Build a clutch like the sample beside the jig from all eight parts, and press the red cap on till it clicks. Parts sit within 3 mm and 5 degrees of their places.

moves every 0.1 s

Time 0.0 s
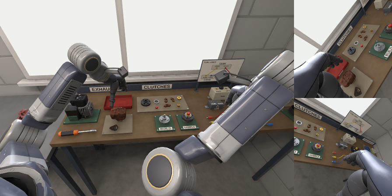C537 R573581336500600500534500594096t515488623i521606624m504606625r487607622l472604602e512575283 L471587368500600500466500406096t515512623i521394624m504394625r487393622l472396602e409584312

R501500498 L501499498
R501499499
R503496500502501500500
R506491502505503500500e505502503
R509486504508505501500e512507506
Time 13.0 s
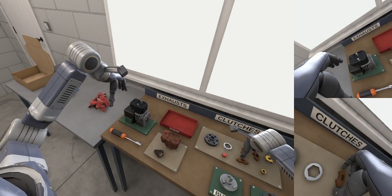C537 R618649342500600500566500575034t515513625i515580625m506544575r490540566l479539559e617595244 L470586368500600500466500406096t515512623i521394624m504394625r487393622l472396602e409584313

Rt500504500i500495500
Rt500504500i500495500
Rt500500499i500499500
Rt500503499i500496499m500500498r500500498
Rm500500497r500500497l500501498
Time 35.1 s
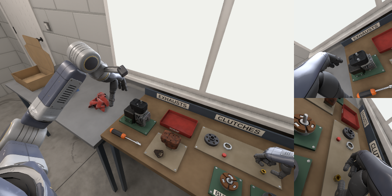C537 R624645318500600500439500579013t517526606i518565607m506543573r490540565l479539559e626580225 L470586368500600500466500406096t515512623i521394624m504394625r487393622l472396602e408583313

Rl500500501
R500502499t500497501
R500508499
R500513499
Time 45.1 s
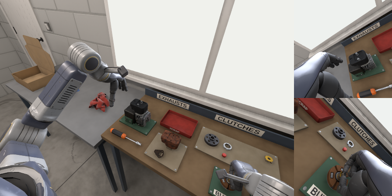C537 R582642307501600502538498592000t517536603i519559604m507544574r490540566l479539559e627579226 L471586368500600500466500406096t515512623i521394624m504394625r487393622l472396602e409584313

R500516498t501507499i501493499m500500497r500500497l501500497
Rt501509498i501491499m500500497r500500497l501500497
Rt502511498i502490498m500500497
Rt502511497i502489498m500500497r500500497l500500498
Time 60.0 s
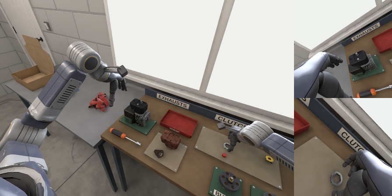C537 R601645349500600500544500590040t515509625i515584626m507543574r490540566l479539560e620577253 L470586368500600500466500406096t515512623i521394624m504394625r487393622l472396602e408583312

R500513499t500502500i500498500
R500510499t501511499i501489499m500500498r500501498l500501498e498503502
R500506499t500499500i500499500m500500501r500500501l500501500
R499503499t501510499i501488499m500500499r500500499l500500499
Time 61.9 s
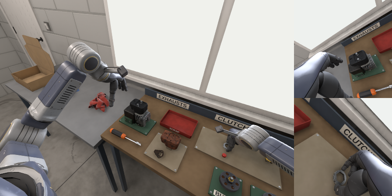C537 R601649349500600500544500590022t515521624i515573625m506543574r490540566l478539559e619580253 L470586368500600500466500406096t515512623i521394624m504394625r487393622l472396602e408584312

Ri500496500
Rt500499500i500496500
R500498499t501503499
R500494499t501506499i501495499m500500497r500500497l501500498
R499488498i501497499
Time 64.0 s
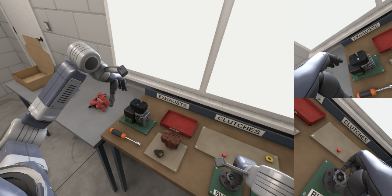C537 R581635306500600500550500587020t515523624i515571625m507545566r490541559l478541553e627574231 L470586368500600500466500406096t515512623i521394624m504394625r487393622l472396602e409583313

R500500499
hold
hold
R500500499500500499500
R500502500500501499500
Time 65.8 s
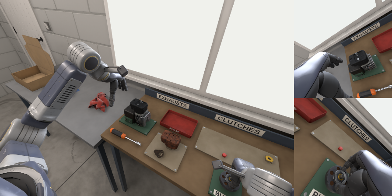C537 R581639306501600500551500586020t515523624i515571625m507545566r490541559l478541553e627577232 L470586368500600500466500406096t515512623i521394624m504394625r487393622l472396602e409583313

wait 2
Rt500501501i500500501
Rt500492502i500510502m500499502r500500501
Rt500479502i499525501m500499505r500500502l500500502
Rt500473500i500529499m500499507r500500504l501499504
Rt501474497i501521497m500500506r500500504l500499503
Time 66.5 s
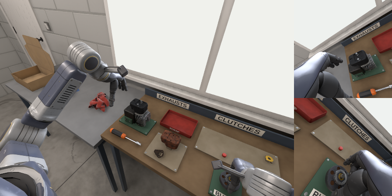C537 R581639306501600500551500586056t515500626i514598626m507543572r490541562l479540556e627577232 L470586368500600500466500406096t515512623i521394624m504394625r487393622l472396602e409583313

Rt501483497i502512497r500501503l500500503
R500499498i501506498r500500502l500500502
Rt500496499r500500502
hold
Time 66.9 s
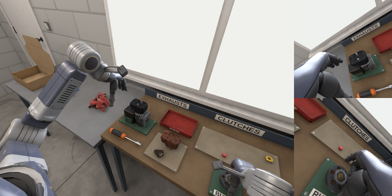C537 R581639306501600500550500586072t515487623i515605624m507544574r490541565l478540559e627577232 L470586368500600500466500406096t515512623i521394624m504394625r487393622l472396602e409583313

Rr500499501l501499501
hold
hold
R500491499t500507502i500487502e500493503
R502484500t500512502i500482498e501488502
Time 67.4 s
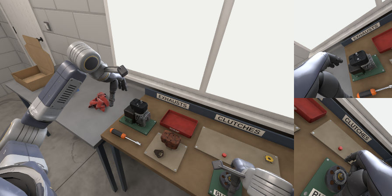C537 R581638306501600500551500586070t515489623i515602624m507544574r490540566l479539559e627576232 L470586368500600500466500406096t515512623i521394624m504394625r487393622l472396602e409583313

R512484504500501500500t500511501i500484496
R524487510500502500500t500510499i500487486
R536491515500503500500t500509495i501489485
R543495517500503500500t500511489i501490489e503490487
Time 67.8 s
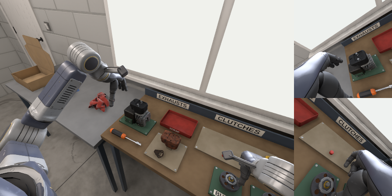C537 R590632311501600499553500585043t515504624i516579612m507544574r490540566l479539559e628571229 L470586368500600500466500406096t515512623i521394624m504394625r487393622l472396602e409584313

R546498518501502500500t500512483i500497495e502490489
R546499518501502500500t500510486i500498499
R546500518501502500500t499504498i500497499
R545502519501502499500t500504504i501492498m500500498r500500498l500501498
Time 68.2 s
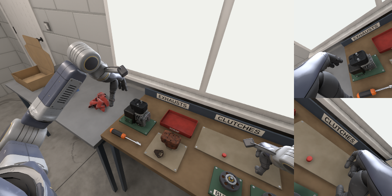C537 R611632319500600500556500583028t516517608i516574608m507544574r490540566l479539559e628568225 L470586368500600500466500406096t515512623i521394624m504394625r487393622l472396602e408584313

R545505519501503499500t501503498i500499500m499500500r500500501l500501500
R544507518t501505496i501497499m500500499r500500499l500500499e499502510
R543510517501502500500t500497496i499504501m500500501r500500501l500500501e499502510
R541512516501503499500t500499498
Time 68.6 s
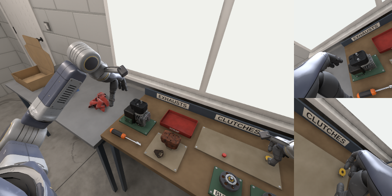C537 R631635327501600501558499581022t516520607i517571607m506544574r490540565l478539559e628569228 L470586368500600500466500406096t515512623i521394624m504394625r487393622l472396602e408583313

R532516513
R523518509501502500500
R512517504
R504513501
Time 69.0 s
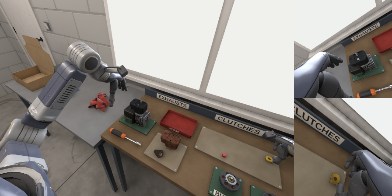C537 R642643332501600501561499579025t516519606i516574608m506544574r490540566l478539559e627574232 L470586368500600500466500406096t515512623i521394624m504394625r487393622l472396602e408584312

R500507500
hold
R499500499
hold
R499500499
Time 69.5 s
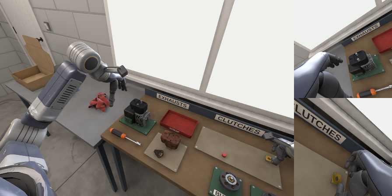C537 R642645332501600501561498579025t516519606i516574608m506544574r490540566l478539559e627576233 L470586368500600500466500406096t515512623i521394624m504394625r487393622l472396602e408584313

R499505498
R499511498e499503502
R500513498
R500512499
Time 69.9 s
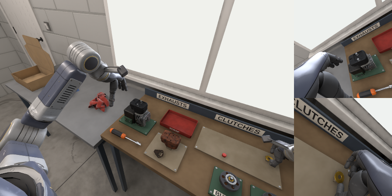C537 R642649332501600501561498580025t516519606i516574608m506544574r490540566l478539559e626577233 L470586368500600500466500406096t515512623i521394624m504394625r487393622l472396602e408583313

R499510499
R499507499
hold
hold
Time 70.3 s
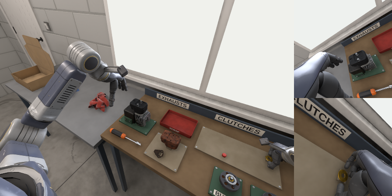C537 R642652332501600501561498579025t516519606i516574608m506544574r490540566l478539559e626579234 L470586368500600500466500406096t515512623i521394624m504394625r487393622l472396602e408583313

hold
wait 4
Rt501504500i501495500
hold
Rt500504500i500495500
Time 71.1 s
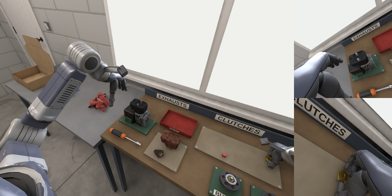C537 R642652332501600501561498579020t517522606i517570608m506544574r490540566l478539559e626579234 L470586368500600500466500406096t515512623i521394624m504394625r487393622l472396602e408583313

Ri500495500
Rt500503500i500495500
Ri501495500
Rt501503500i501495500
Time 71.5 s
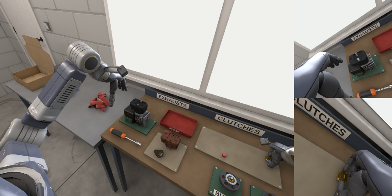C537 R642652332501600501561498579015t517525606i518565608m506544574r490540566l478539559e626579234 L470586368500600500466500406096t515512623i521394624m504394625r487393622l472396602e408583313

Rt500499500i500499500
R499499499t500502499i500497498m500500498r500500498l501500499
Rt500503499m500500497r500500497l501500497
R500496500t500505499i501496499m500500497
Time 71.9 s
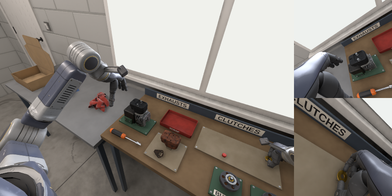C537 R642652332501600501561498579014t517526607i518565608m506544572r490540564l479539557e626579233 L470586368500600500466500406096t515512623i521394624m504394625r487393622l472396602e408583313

R500491499m500500497r500500497
R497483498i501495498m500500497r500500497l500500498
R493476496m500500497l500500498
R483473492t500502498m500500497r500500497l500501498e504483493
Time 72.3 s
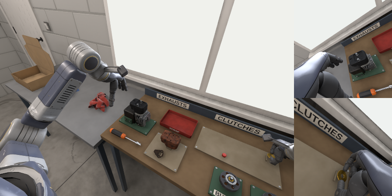C537 R639644331501600501561498579013t517526607i518565608m506544568r490540561l479540555e626576232 L470586368500600500466500406096t515512623i521394624m504394625r487393622l472396602e408583312

R471474487
R461479483m500500497r500501498l500501498
R455484481
R453488479e501496493
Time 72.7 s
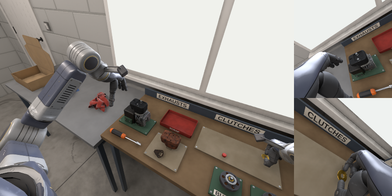C537 R625636325501600502561498579013t517526606i518565608m506544565r490541559l478541553e628571227 L470586368500600500466500406096t515512623i521394624m504394625r487393622l472396602e408583313

R452492479m500501499r500501499e500497499
R452495479e500501501
R451497479e499504506
R452499479e499506509
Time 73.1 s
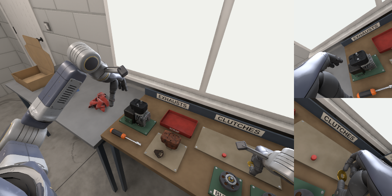C537 R601634315501600502561498579014t518527606i518565608m506545564r490542558l478541553e628572226 L470586368500600500466500406096t515512623i521394624m504394625r487393622l472396602e408584313

R453501479e498507514
R457503481
R464505484
R474507488
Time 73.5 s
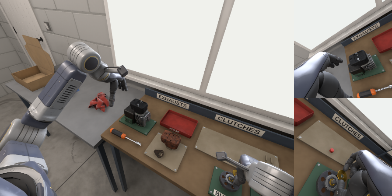C537 R584635307501600502561498579014t518526606i518565608m506545564r490542558l478541553e627576233 L470586368500600500466500406096t515512623i521394624m504394625r487393622l472396602e409584313

R484509492
R492508496
hold
hold
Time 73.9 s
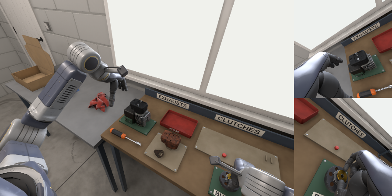C537 R581638306501600501561498579014t518527606i518565608m506545564r490542558l478541553e626579235 L470586368500600500466500406096t515512623i521394624m504394625r487393622l472396602e409584313

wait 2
R500500499
R500500499500500498500
R501500499501500495500
R501501499501500495500
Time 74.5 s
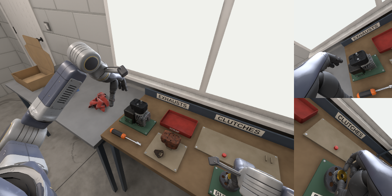C537 R581638306503600501561497579014t518527606i518565608m506545564r490542558l478541553e625579237 L470586368500600500466500406096t515512623i521394624m504394625r487393622l472396602e409584313

R500503499e500498505
R500505500
R500507499
R500506499
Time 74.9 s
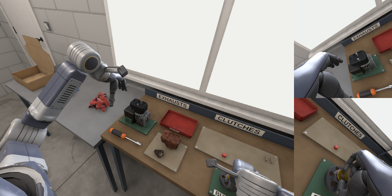C537 R581640306507600502560494579014t517527606i518565608m506545564r490542558l478541553e625579238 L470586368500600500466500406096t515512623i521394624m504394625r487393622l472396602e409584313

R500503499
hold
hold
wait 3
R500501499
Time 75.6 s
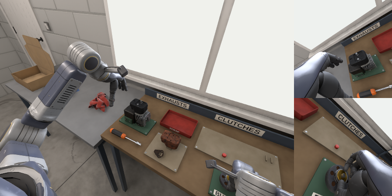C537 R581641306507600502561494579014t517527606i518565608m506545564r490542558l478541553e625579238 L470586368500600500466500406096t515512623i521394624m504394625r487393622l472396602e409583313

Rt499502499i501494497r500501499
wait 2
Rt499501500i500497499
Rt501500500i500500501r500499500
Rt500498500i500502500
Rt500497500i500503500
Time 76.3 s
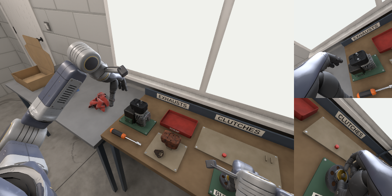C537 R581641306507600502561494579014t517526607i517566608m506545564r490542557l478541553e625580238 L470586368500600500466500406096t515512623i521394624m504394625r487393622l472396602e409584313

Rt500495501i500504500
Rt499495500i499506500m500499502r500500502l500500502
Rt499494500m500499505r500500504l500500503
Rm500499507r500499503l500499503
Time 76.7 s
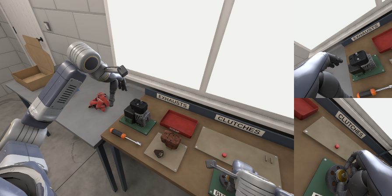C537 R581641306507600502561495579023t517520606i517572608m506544566r490542559l478541554e625580238 L470586368500600500466500406096t515512623i521394624m504394625r487393622l472396602e409583313

Rt500498500m500500506l500500503
Rt500501500m500500505r500500502
R500496500t500502500r500500502l500500502
R501489502
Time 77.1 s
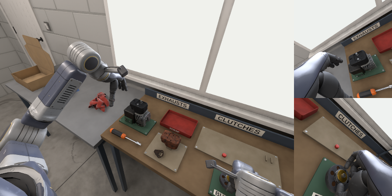C537 R581641306507600502561495579024t516520606i516573608m506543574r490541562l478540557e625579238 L470586368500600500466500406096t515512623i521394624m504394625r487393622l472396602e409583313

R504486509500499501500r500500502
R507489520500498502500l501500501e501490505
R511493530500497502500r500500502e499490510
R514497538499497502500r500500502e497495514
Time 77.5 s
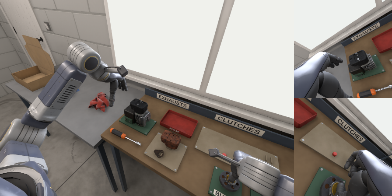C537 R584636315504600502559496581023t516521606i516573608m506543574r490541564l479540558e625576240 L470586368500600500466500406096t515512623i521394624m504394625r487393622l472396602e409584313

R516501541499497502500l500499501e496497516
R515506540500497502500r500499501e494500518
R513511534500498501500
R510515525500498501500
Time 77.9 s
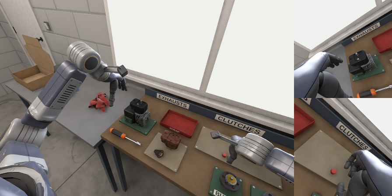C537 R591639332502600500555499583023t516521606i516573608m506543574r491540566l478539559e623575247 L470586368500600500466500406096t515512623i521394624m504394625r487393622l472396602e409583312

R506517515501498501500
R503515507
R501510501
R500504499500500500500
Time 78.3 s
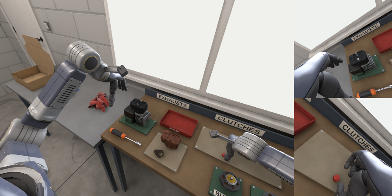C537 R592645337501600500554499584023t516521606i516573608m506543574r491540566l478539559e621579249 L470586368500600500466500406096t515512623i521394624m504394625r487393622l472396602e408583312

hold
hold
hold
hold
R500505499t500502500i500498499
